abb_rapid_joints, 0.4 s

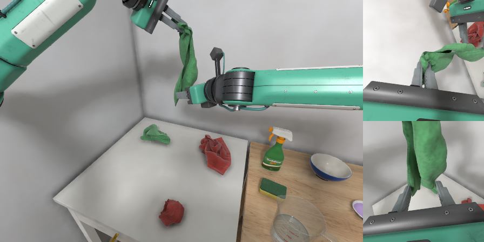R joints 117 22 -106 102 -129 30 -110, 660 110 1181, 63 68 -38, 73 -68 0, 54. L joints 112 43 -69 93 95 -64 -89, 663 133 1374, 64 -59 -49, -18 50 -85, 5. Torso joints 590. Base. Head 12 32. Camera 144 20 1403, 83 18 -53, 21 -98 0
T_ROB_R: MoveAbsJ [117.0,21.7,-105.9,102.2,-128.7,29.6,-110.0], vmax, fine, tool0;
T_ROB_R: g_MoveTo 53.9;
T_ROB_L: MoveAbsJ [111.6,42.9,-69.2,92.9,94.7,-64.3,-89.4], vmax, fine, tool0;
T_ROB_L: g_MoveTo 5.5;
Set_torso [590.3];
Set_base [0.0,0.0,0.0];
Set_head [12.0,32.0];

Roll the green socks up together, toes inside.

T_ROB_R: MoveAbsJ [116.2,21.5,-105.5,101.9,-129.8,29.6,-109.6], vmax, fine, tool0;
T_ROB_L: MoveAbsJ [111.5,42.9,-69.2,92.9,94.7,-64.3,-89.5], vmax, fine, tool0;
T_ROB_L: g_MoveTo 4.9;
